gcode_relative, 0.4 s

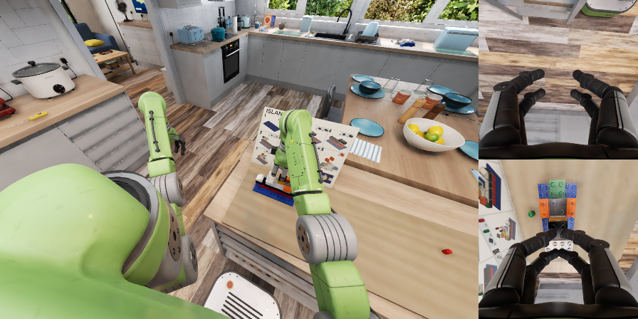R 533 75 142, 0 0 -100, -100 -4 0, 6, tips 18 -10 147, 18 13 147, -18 6 145, -18 -5 145. L 405 529 146, 0 0 -100, -100 -4 0, 43, tips 18 30 146, 18 -29 146, -18 -30 146, -18 30 147. Base. Camera 103 39 681, 59 31 -75, 46 -89 0

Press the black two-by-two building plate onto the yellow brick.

T1 G91 G1 X-0.8 Y-0.4 Z-2.8 A0.0 B0.0 C0.0 S0.0
T2 G91 G1 X0.0 Y0.0 Z0.0 A0.0 B0.0 C0.0 S43.5
